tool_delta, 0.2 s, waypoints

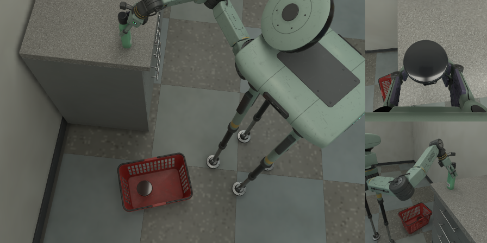R -195 1317 974, -54 83 11, 19 0 98, 66. Camera 2357, 5 93 37, 100 -5 0

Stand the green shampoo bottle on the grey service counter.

R500500500500500500516
